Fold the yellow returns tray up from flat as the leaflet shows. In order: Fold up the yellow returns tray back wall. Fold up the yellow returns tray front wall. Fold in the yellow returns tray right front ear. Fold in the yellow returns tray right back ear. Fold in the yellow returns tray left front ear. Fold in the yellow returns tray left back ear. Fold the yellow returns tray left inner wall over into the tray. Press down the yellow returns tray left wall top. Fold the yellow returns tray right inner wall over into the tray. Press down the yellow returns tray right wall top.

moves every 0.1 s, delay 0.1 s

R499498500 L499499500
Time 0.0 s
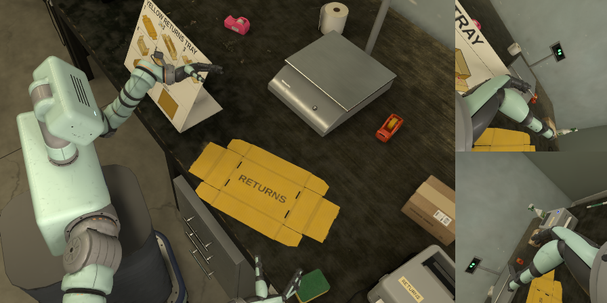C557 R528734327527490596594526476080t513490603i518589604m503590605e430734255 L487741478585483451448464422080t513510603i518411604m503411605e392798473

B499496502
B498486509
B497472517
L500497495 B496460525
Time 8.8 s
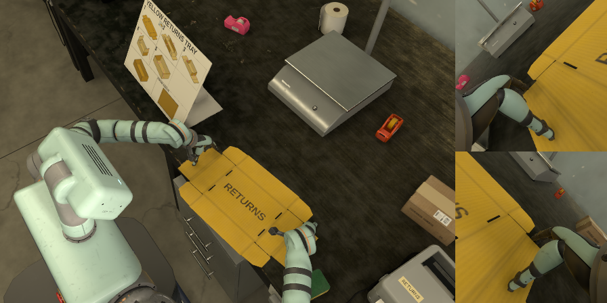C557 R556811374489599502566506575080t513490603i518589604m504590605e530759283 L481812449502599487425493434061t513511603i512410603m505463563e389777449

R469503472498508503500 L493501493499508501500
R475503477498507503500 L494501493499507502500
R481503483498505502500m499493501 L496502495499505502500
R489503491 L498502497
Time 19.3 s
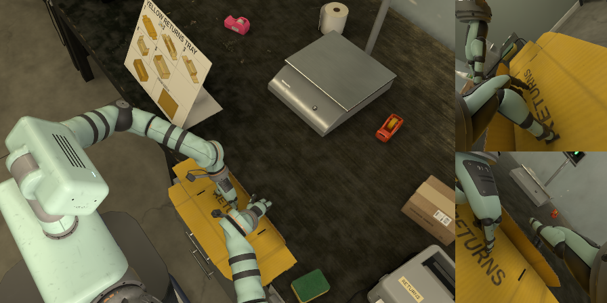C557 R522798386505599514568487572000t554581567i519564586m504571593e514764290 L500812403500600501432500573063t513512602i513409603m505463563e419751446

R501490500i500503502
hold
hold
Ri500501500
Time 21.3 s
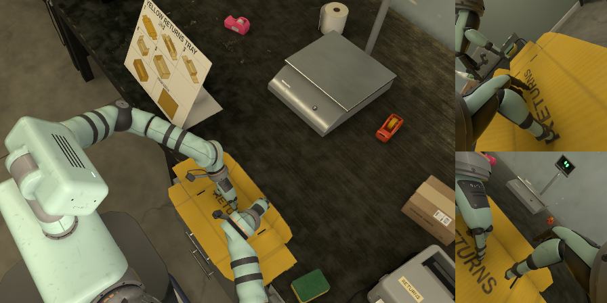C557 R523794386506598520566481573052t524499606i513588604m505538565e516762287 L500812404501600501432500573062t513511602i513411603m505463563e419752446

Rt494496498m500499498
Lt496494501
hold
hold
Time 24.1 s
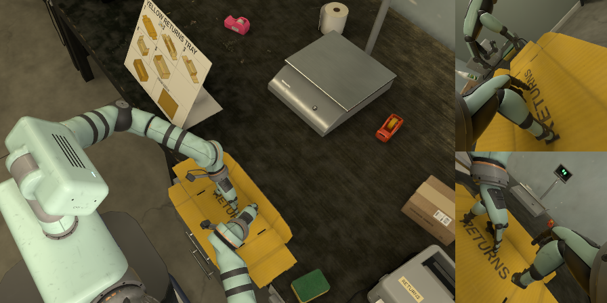C557 R513795380508597525563476574041t513502601i513574599m505536562e512766280 L500812403501600500431500573062t513512602i513411604m505463563e419752446

R461509478505497498500t500500497i500500498m499500500e476513474
R462513478504498498500t500500495i500499496m500500501e475511474
R464517480504498498500t500505498i501494497m500500499
R469523483505497498500t500498499i500500498m501500500
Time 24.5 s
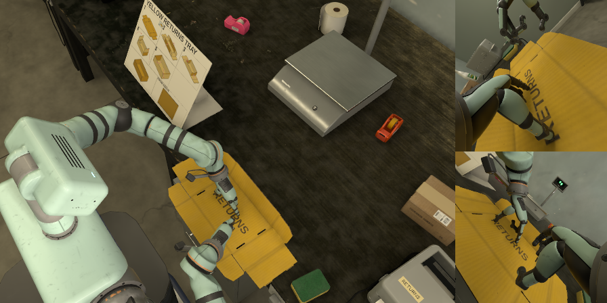C557 R496799370510594532560468574032t513508594i513570594m505536562e502771268 L500812403501600500431500573061t512511602i513411604m505463563e419752446

R474529487505497498500t500500499i500501500
R484531493t500499497i500503498m500500501e486505490
R496528500
R513516510500500500500 Lt496494500
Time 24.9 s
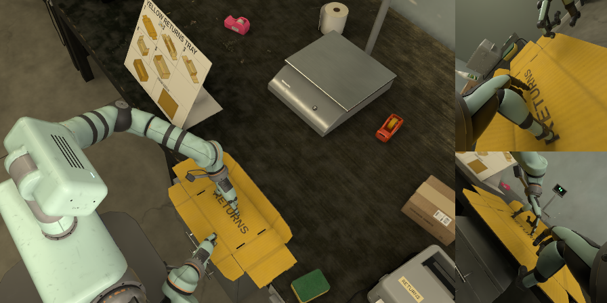C557 R485809364512592539556462573031t513509593i513569592m506536562e492774260 L500812403501600500431500573061t512511602i513411604m505463563e419752445

R523504517
R517493513i499500500 Lt497494500
R507484506e511495505 Lt497494501
R505477504
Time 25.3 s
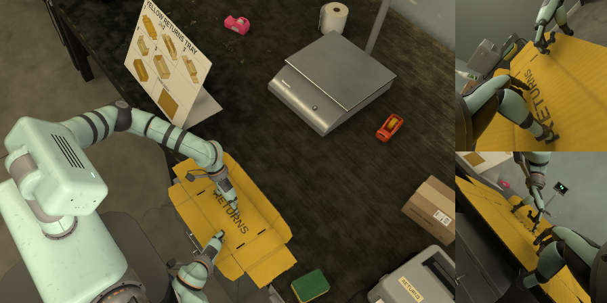C557 R491814369512591539556462573031t513509591i513570591m505536563e495774264 L500812404501600500431500573061t513511602i513411603m505463563e419752446

R507474505t499500500
R512474509
R516476512t499502499
R520482514
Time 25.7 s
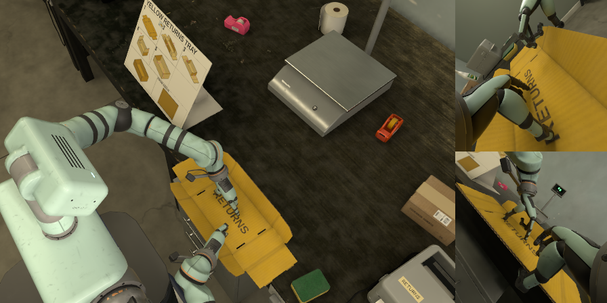C557 R494805371512591539556461573033t513507592i513570591m505536563e500772266 L500812403501600500431500573061t512511602i513411603m505463563e419752446

R523488516t499503498e519489514
R524494517t499504498
R523500517
R519505514t498504498
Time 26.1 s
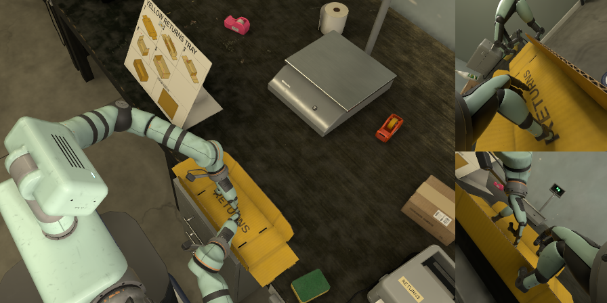C557 R503800377512591539556462573033t513508592i513570591m505536563e506768272 L500812404501600501431500573061t512511602i511412603m505463563e419751446

R515507511 Li504515504
R509505507 Lt498495501
R504501503
hold
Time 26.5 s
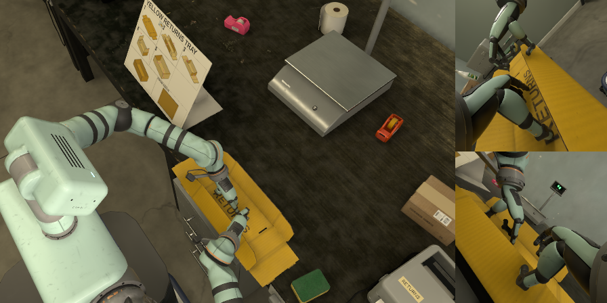C557 R509803382511591539556462573030t513511590i513570591m505536563e508768275 L500812404501600501431500573061t512511602i512412604m505463563e419751446

Rt499500499
Li504514503
Rt499499499
hold
Rt499499499 Lt498495500i504514503
Rt499498499
hold
Lt498495501i504514504
hold
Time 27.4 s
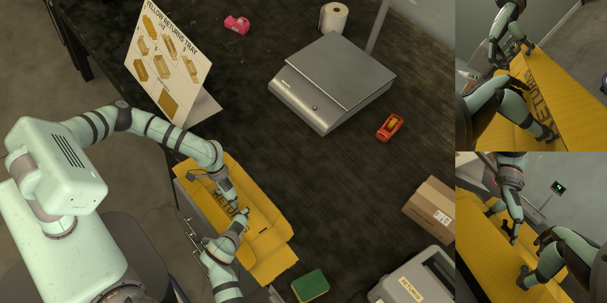C557 R509802382511591539556462573030t513510591i513570591m505536563e509768276 L500812404501600500431500572061t513511602i513412604m505463563e419751446

Rt499498499 Lt498494501
Li504514503
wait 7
Rt500498499
Rt500498500
hold
hold
Lt498495501
hold
hold
Rt499500499
hold
hold
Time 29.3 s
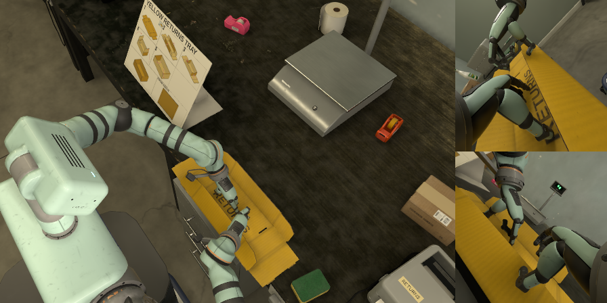C557 R509802382511591539556462573032t513508591i513570591m505536563e509767276 L500812404501600500431500572060t513511602i513412604m505463563e419751446

Rt499500499
Rt499500500i500501502
R497497495500495498500t501494506i500506508
R491491487501488497500t500488512i500511513
R488488481501486498500t498484511i500514510e514476477 Li503514503
R490488478501486499500t497486505e513472475
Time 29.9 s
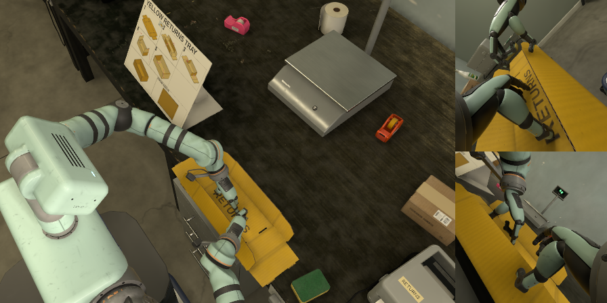C557 R508801381511591540551461576038t514505595i512575597m505536563e511764272 L500812404501600500431500572060t513511602i513412604m505463563e419751446

R491492474501486499500t498494501i501505500e509472472
R492498470501486499500t501498500i501503499
R499504470501486499500
R507508473501486499500t501499500i500501500
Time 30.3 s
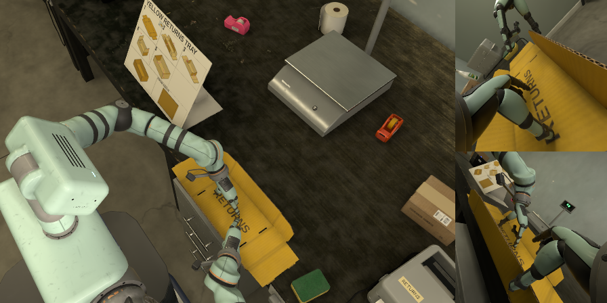C557 R503797368504590543531458585059t512490603i513588604m505536563e514753260 L500812404501600500431500572060t513511602i513412604m505463563e419751446

R518502488501490500500
R529492508
R528489523
R521492532
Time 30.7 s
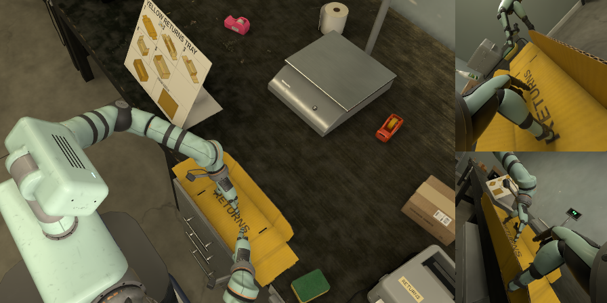C557 R511798364498589545519456588061t513489603i513589604m505536563e518743256 L500812404501600500431500572060t513511602i513412604m505463563e418752446

R507495535
R493496533t499503501
R481498528e505511527 Li502514503
R473500521t500504501
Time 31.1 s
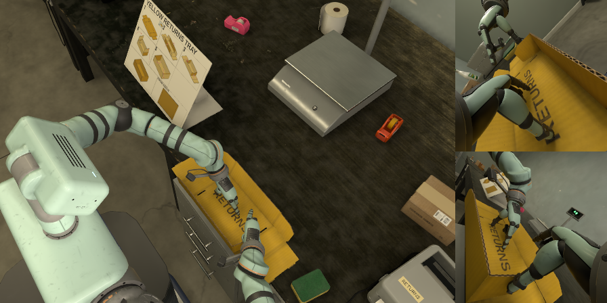C557 R515796378498589545519457588063t513487602i513589604m505536563e523744269 L500812404501600500431500572060t513511602i513412604m505463563e419751446

R471503513
R474504505t501503501
R480504500
R487503498t502501501
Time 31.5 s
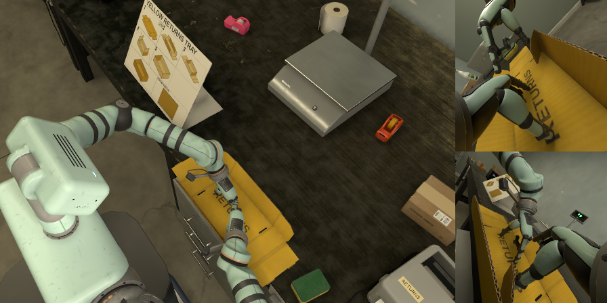C557 R503797384498590545519457588059t512491603i513589604m505536563e522750275 L500812404501600500431500573060t513511602i513412604m505463563e419752446

R506498498t502500500
R527491497
R534489487t502499499
R529490474t500498500
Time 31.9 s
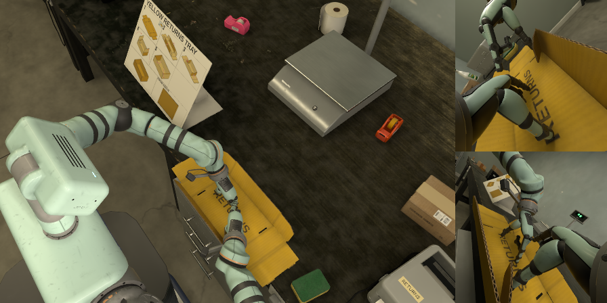C557 R506796383498589545519456588059t513491604i513589604m505536563e523749274 L500812404501600500431500573060t513511602i513412604m505463563e419752446

R530492481
R536494500
R542493514
R546490519
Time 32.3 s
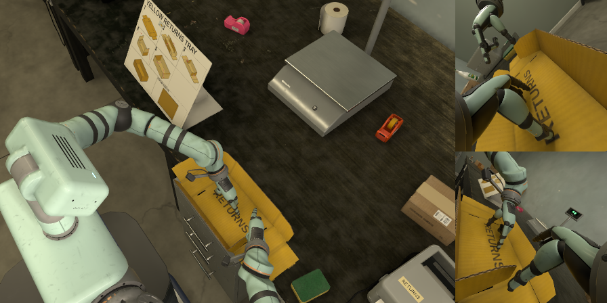C557 R521793376498589545519456588060t513490603i513589604m505536563e525739268 L500812404501600500431500573060t512511602i513412604m505463563e418752446

R547488523
R546489525 Li503514503
R544498525
R540511524
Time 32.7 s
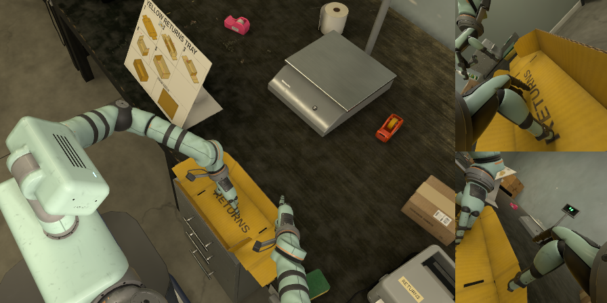C557 R541789386497589545519456588060t513490603i513589604m505536563e531729281 L500812404501600500431500573060t513511602i513412604m505463563e419752446

R524522518
R504529510
R495523504
R496510500
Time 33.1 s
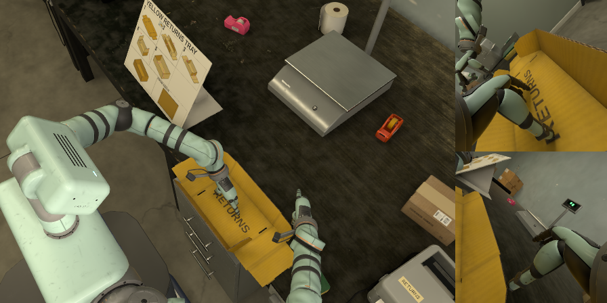C557 R552798394497589545518456588060t513489603i513589604m505536563e531733294 L500812404501600500431500573060t513511602i513412604m505463563e419752446

hold
hold
Li502514503
hold
R498499501
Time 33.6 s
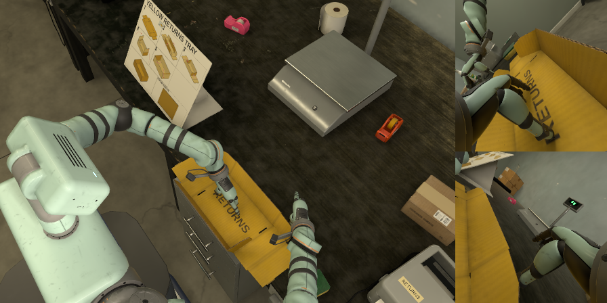C557 R551800394498589545519456588060t513489603i513589604m505536563e531735294 L500812404501600500431500573060t513511602i513412604m505463563e419752446

hold
hold
R499499500
hold
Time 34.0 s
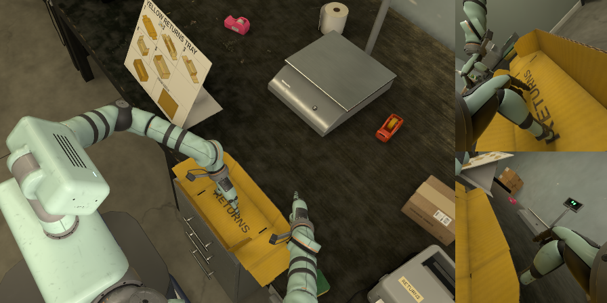C557 R551800394498589545519456588060t513489603i513589604m505536563e530735294 L500812404501600500431500573060t513511602i513412604m505463563e419752446

R497498498
R486493489
R474488480
R467488483
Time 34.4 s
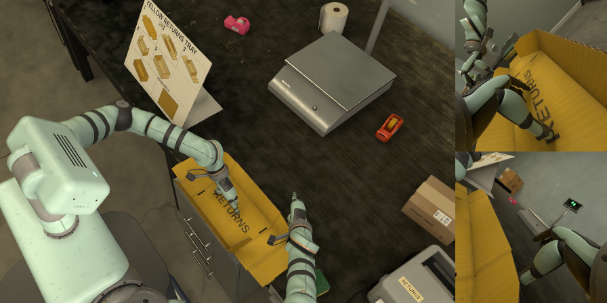C557 R548799392498590545519457588060t513490603i513589604m505536563e531735290 L500812404501600500431500573060t513511602i513412604m505463563e419752446

R464492493
R469494510e498506502
R476495524
R484498531
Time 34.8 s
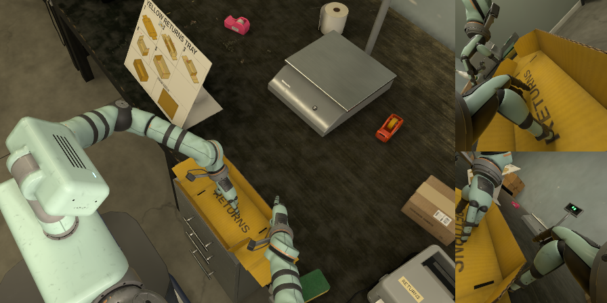C557 R534795389498589545519456588060t512490603i513589604m505536563e529737282 L500812404501600500431500573060t512511602i513412604m505463563e418752446

R491503533t502500500
R498506530
R504507524t502501500
R506505516t502501500
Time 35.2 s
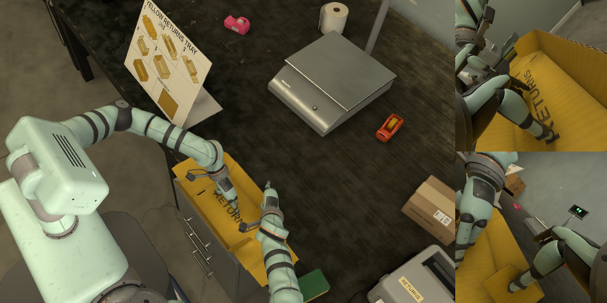C557 R530797402498590544519457588062t512488603i513589604m505536563e529740294 L500812404501600500431500573060t513511602i513412604m505463563e419752446

R504504508499501500500t501502500
R499508496496507500500t502502500
R496512486493513501500
R494514482491515502500
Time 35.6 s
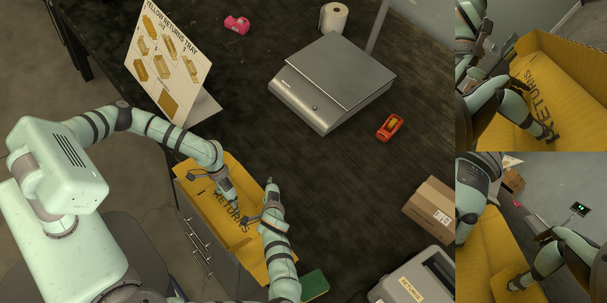C557 R531800405499591542523459588060t515489602i513589604m505536563e528742299 L500812404501600500431500573060t513511602i513412604m505463563e419751446

R493513482492514501500t500502500
R489509485496510500500
R486504487500505499500t499503501
R486501490505501498500t499504501e491516484
